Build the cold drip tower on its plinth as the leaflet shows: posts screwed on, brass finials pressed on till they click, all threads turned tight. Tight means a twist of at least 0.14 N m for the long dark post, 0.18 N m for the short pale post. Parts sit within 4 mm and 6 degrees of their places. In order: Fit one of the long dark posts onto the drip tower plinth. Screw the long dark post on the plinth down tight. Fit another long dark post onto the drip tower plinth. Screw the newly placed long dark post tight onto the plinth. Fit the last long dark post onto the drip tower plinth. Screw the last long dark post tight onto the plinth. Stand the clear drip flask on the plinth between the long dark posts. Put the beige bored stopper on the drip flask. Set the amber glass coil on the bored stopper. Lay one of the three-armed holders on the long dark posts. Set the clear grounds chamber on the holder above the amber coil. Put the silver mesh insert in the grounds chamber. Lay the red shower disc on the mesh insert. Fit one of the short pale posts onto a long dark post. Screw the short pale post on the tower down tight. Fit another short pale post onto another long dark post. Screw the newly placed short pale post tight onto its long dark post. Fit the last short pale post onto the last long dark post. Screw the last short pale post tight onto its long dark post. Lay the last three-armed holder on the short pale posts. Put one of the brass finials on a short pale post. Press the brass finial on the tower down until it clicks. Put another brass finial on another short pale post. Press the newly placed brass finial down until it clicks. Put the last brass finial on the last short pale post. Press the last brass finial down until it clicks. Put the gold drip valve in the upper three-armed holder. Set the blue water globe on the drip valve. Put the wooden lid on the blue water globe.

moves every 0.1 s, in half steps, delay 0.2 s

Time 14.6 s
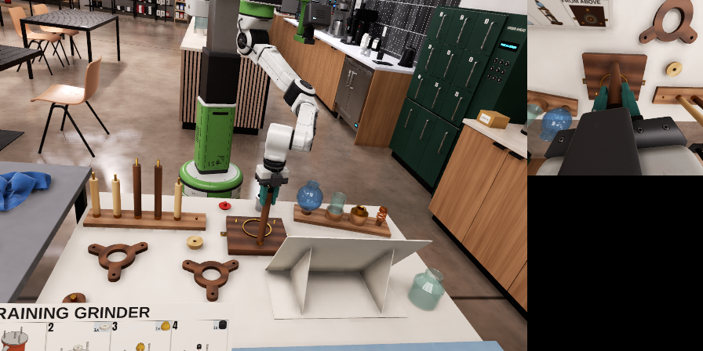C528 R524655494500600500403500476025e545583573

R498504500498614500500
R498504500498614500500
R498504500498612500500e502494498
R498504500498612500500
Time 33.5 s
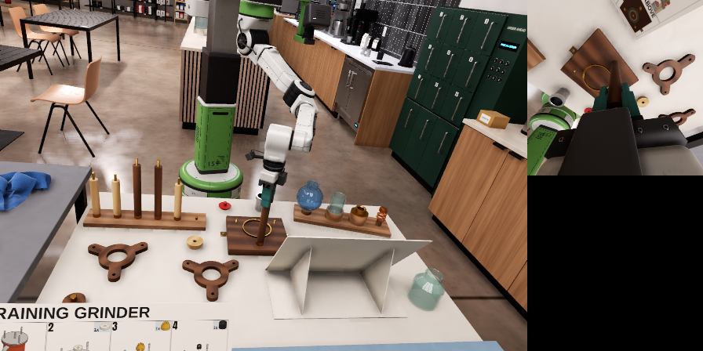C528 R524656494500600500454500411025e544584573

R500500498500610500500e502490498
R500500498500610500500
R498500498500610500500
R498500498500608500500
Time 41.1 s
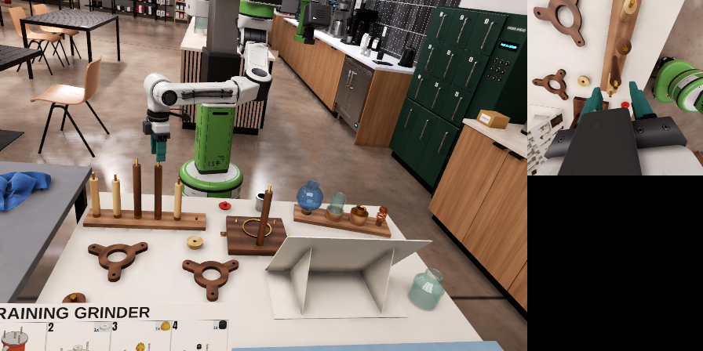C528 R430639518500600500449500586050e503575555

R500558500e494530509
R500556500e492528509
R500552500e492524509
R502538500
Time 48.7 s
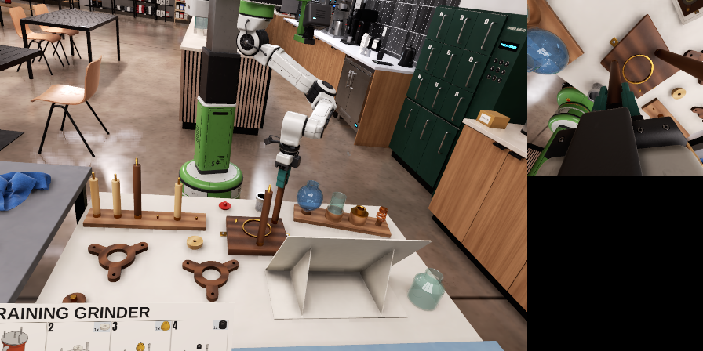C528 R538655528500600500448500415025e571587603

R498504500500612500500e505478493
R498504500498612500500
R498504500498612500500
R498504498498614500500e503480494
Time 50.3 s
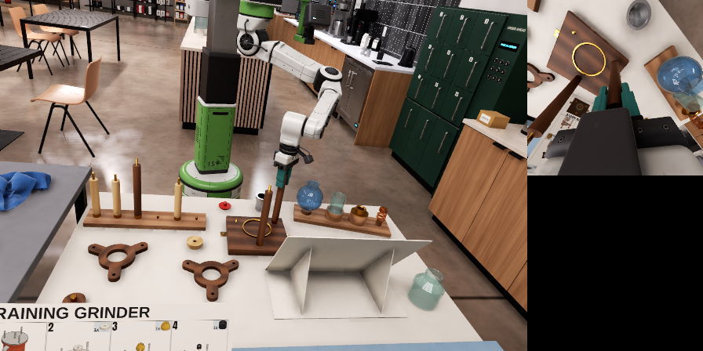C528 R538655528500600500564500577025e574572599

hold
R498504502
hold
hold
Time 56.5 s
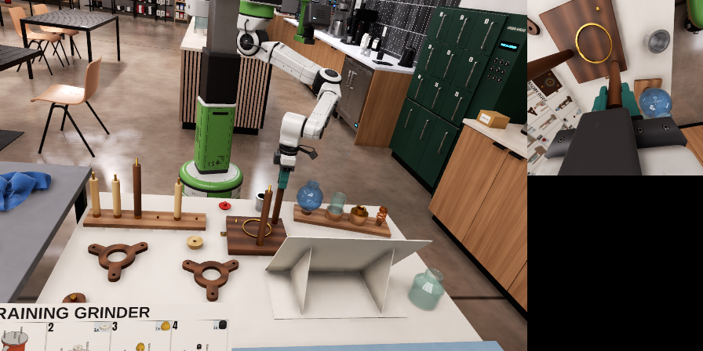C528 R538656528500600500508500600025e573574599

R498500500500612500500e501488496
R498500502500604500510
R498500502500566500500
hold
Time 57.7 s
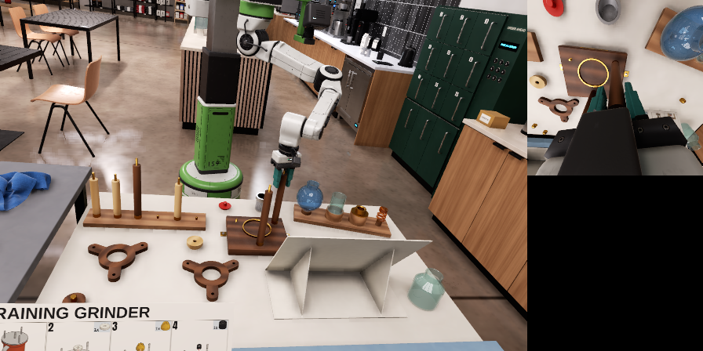C528 R538656528500600500588500548035e573571598

R500498500500388500500e499510504
R498500500500388500500
R500500500500388500500e499508504
R500500500500390500500
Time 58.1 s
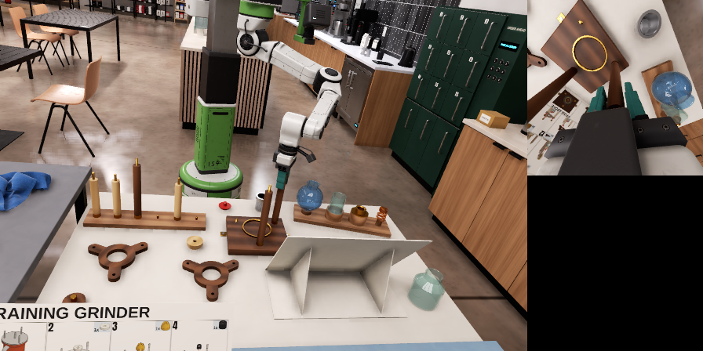C528 R538656528500600500525500597035e573574599

R500498500500390500500
R500498500500388500500e499512504
R500498502500388500500
R498500502500388500500
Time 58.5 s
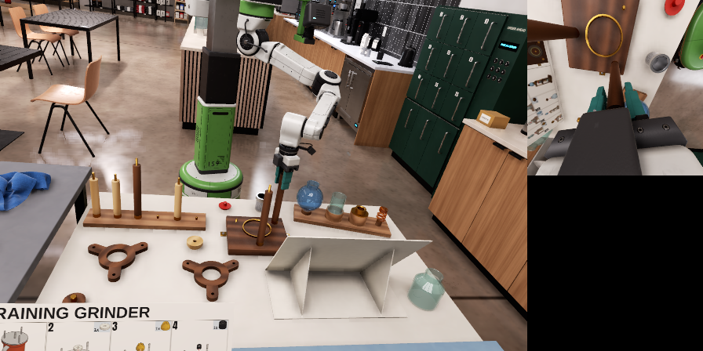C528 R538656528500600500446500584035e573577600

R500500500500388500500e497518506
R500500500500388500500
R500498500500388500500e495516503
R500498500500390500500
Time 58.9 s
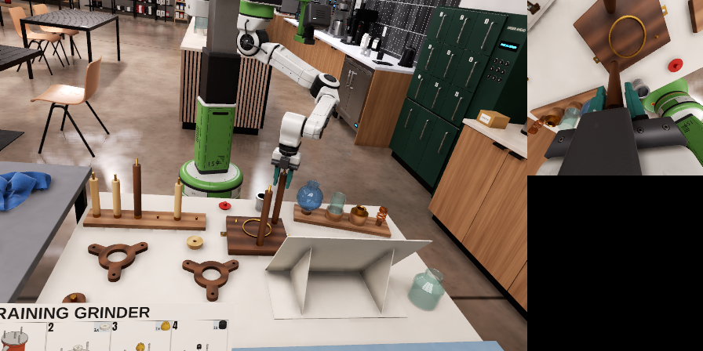C528 R538656528500600500401500516035e573580601

R500500500500390500500e495518505
R500502502500388500500
R500498500500388500500e495522507
R500498500500388500500
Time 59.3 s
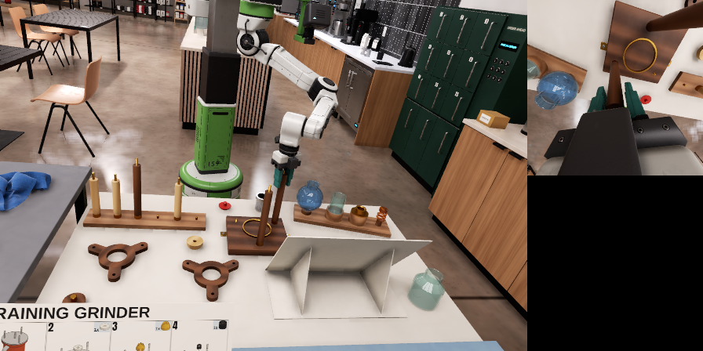C528 R538656528500600500421500439035e572584602

R500498500500388500500e493522505
R498500500500388500500
R500500500500390500500e491524507
R500500500500396500500
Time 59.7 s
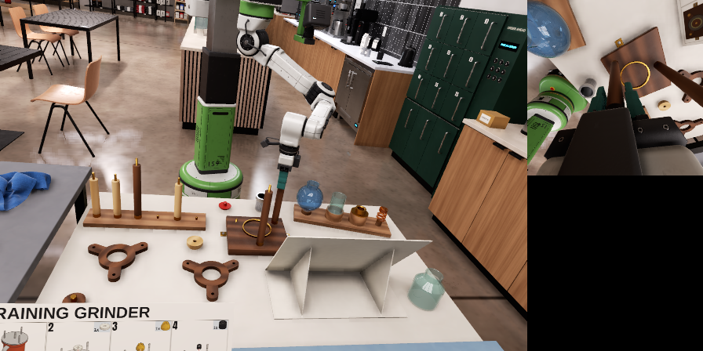C528 R538656528500600500492500400035e570589604

R500500502500434500500
hold
R500498500
R500498500500500500465
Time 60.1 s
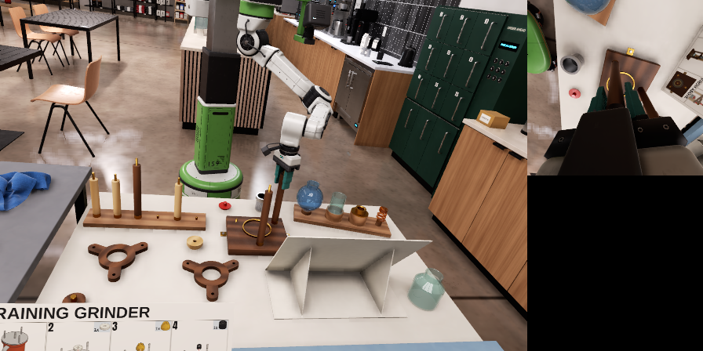C528 R538656528499600500557501418035e568594605

hold
hold
hold
hold
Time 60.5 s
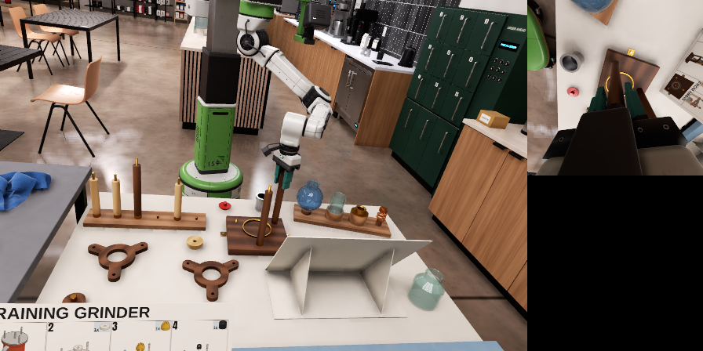C528 R538656528499600500559501419032e568595605

hold
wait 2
R500500500500546500500e507484497
R500500500500592500500
R500500500500610500500e511470492
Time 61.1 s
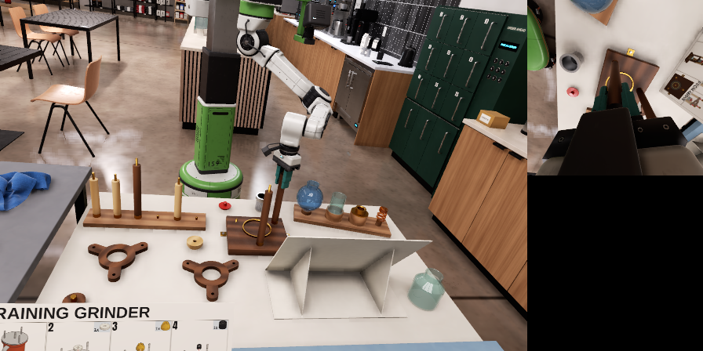C528 R538656528500600500559500419025e568594605

R500500500500612500500
R500500500500612500500
R500500500500610498500e507474493
R500500500500610500500
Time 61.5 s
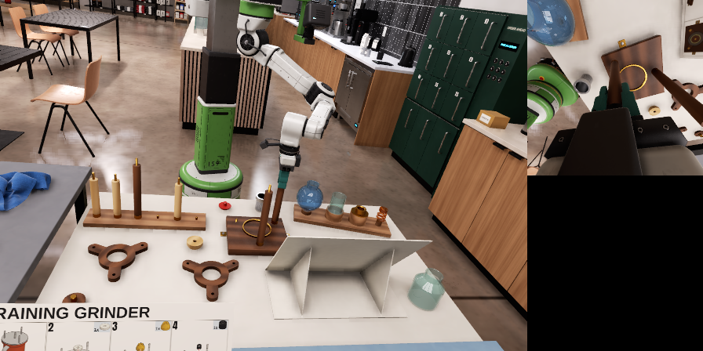C528 R538656528499600500488500401025e570589604

R500500500500612500500e507474493
R498500500498612498500
R498500500498612500500
R498500500500612500500e505478495
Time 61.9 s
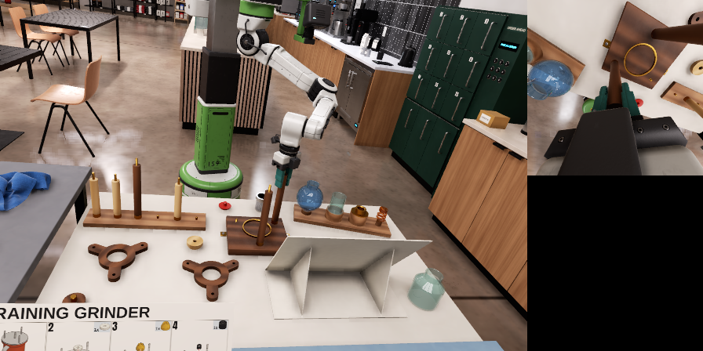C528 R538656528500600501419500441025e572584602

R498500500500612500500
R498500500498612500500
R498500500498612500500e503482494
R498500498500612500500
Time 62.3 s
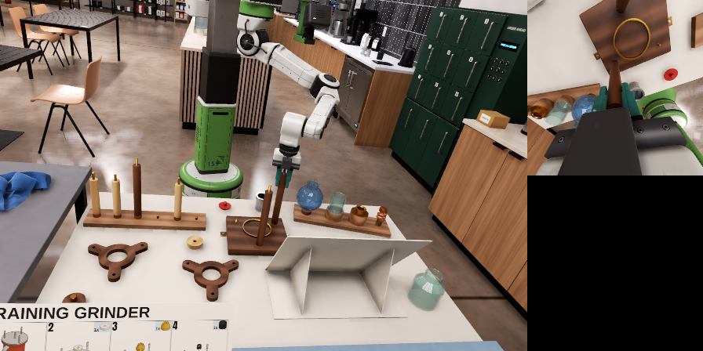C528 R538656528500600501402500520025e573580601

R498500500498612500500
R498500500498612500500e503486496
R496500499500612500500
R496500499500612500500e501484494
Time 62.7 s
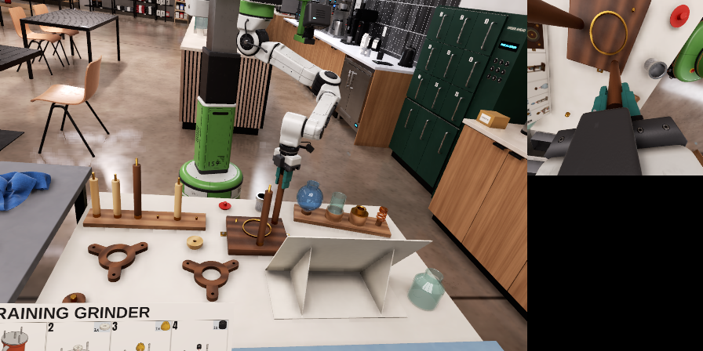C528 R538656528500600500449500586025e573577600

R496500499500612500500
R496500499500612500500
R496500501500612500500e501488496
R496500501500612500500
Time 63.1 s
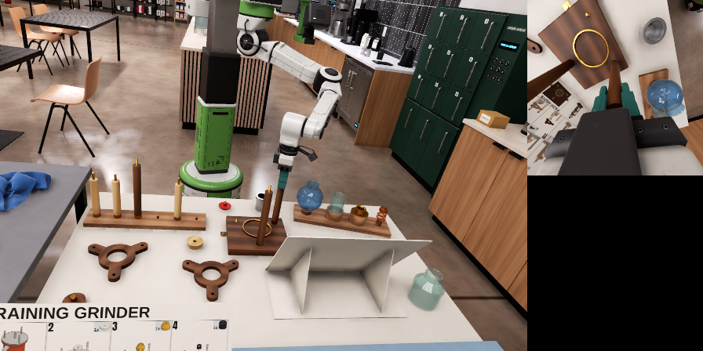C528 R538656528500600500528500596025e573573599

R496500501500604500510
R498500502500566500500e502492500
hold
hold
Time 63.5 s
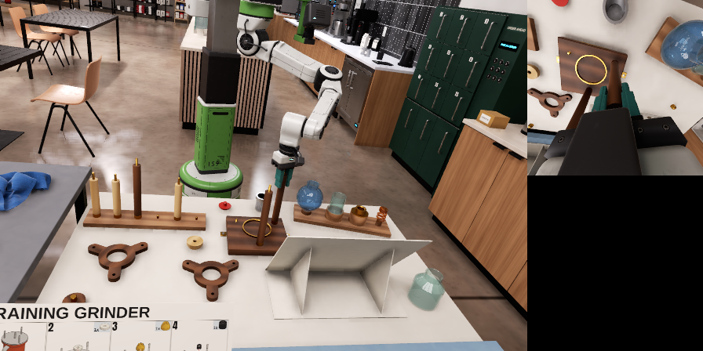C528 R538656528500600500589500546025e573571598

R500498500500492500500
R500498500500454500500
R500500500500412500500e500506502
R500500500500392500500
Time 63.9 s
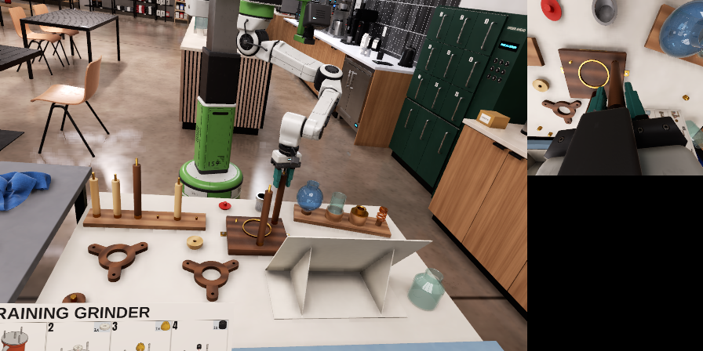C528 R538656528500600500593500538035e573571598

R500498500500390500500
R500498500500388500500e499510504
R500500500500388500500
R500500500500388500500
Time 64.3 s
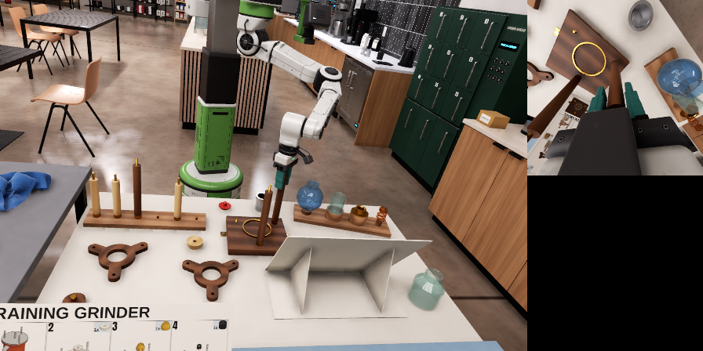C528 R538656528500600500545500590035e573573599

R500500500500388500500e499512504
R498500502500388500500
R500498500500390500500e499510504
R500498500500390500500
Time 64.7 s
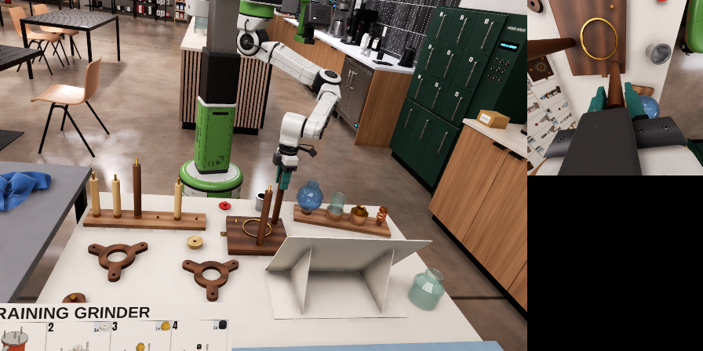C528 R538656528500600500464500593035e573576600

R500500500500388500500
R500500502500388500500e497516506
R500498502500388500500
R500498500500388500500e497516506
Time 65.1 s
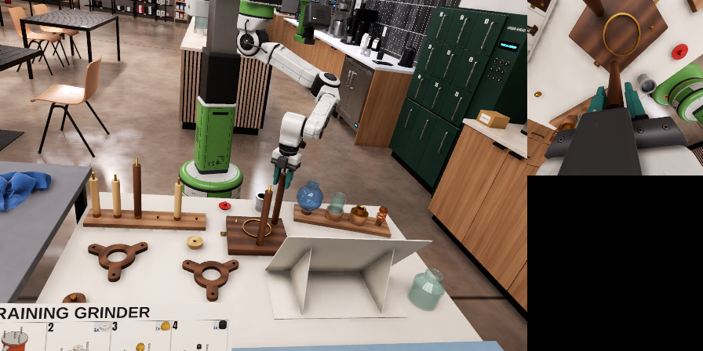C528 R538656528500600500407500537035e573579601

R500500500500388500500
R500500500500388500500e495518503
R498500500500390500500
R500498500500390500500
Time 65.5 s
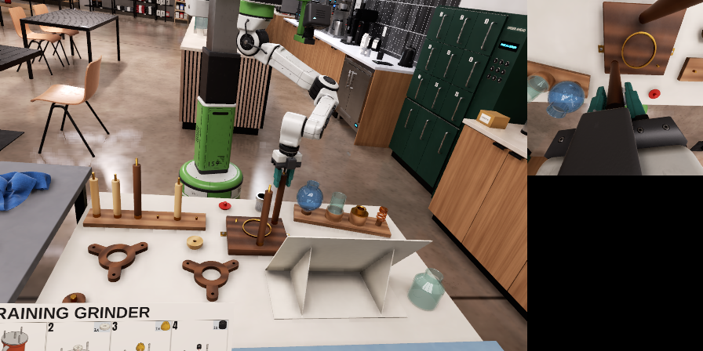C528 R538656528500600500410500456035e572583602

R500500500500388500500e493522507
R500498500500388500500
R500500500500388500500e493522507
R500500500500388500500
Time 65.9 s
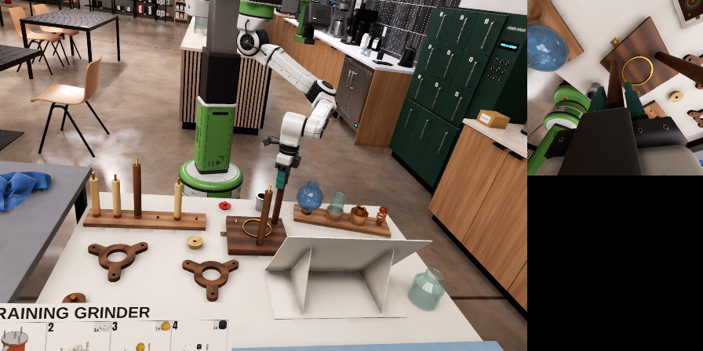C528 R538656528500600500472500404035e571588603

R500498500500396500500e493522507
R500498502500436500500
R500500500500476500500
hold
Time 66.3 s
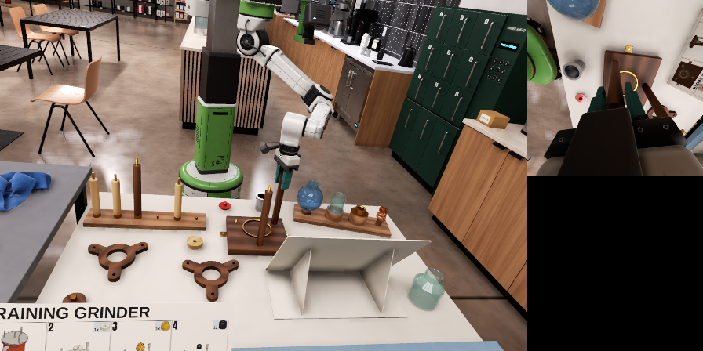C528 R538656528500600500550501413035e569593604

R498500500500500500465
hold
hold
hold
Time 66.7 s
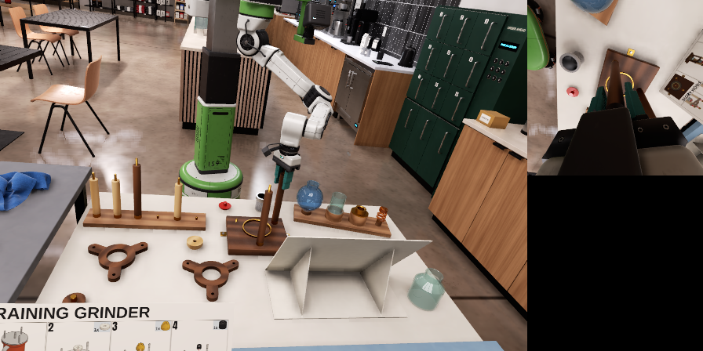C528 R538656528500600500559501419035e568593605

hold
hold
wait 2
R500498502500546500500
R500498502500592500500e511476496
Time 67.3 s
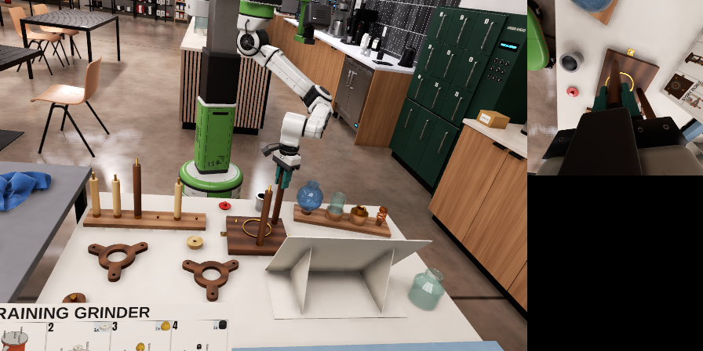C528 R538656528500600500559500419025e568593605

R500498500500608500500
R500498500500608500500
R500498500500610500500e509472493
R500498500500610500500
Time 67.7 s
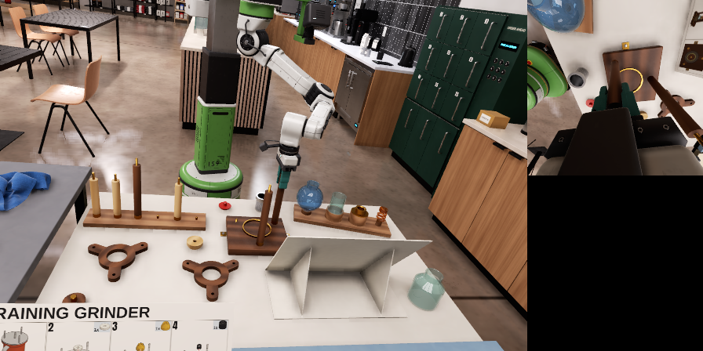C528 R538656528500600500510500400025e570590604

R500500500500610500500
R500500500500610500500e505476493
R500500500498610500500
R500500498498610500500
